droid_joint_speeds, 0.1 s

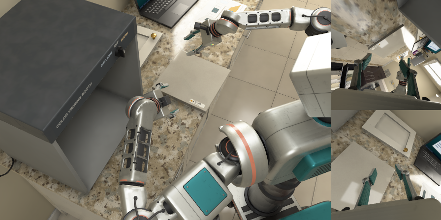R joints 111 -5 -106 67 -102 58 -27, 676 180 167, 47 41 -78, 88 -14 46, 64. L joints 89 112 -69 135 143 -67 -54, 388 382 210, 51 -55 -66, 83 11 54, 96. Torso joints 284. Camera -261 629 1167, 53 -18 -83, -33 -94 0

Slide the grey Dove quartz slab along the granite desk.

[-0.51, -0.24, 0.05, -0.60, -0.45, -0.55, 1.27, 0.55, -0.18, -0.77, -0.16, 0.02, -0.98, 0.32, -0.48, 0.33, 0.000]
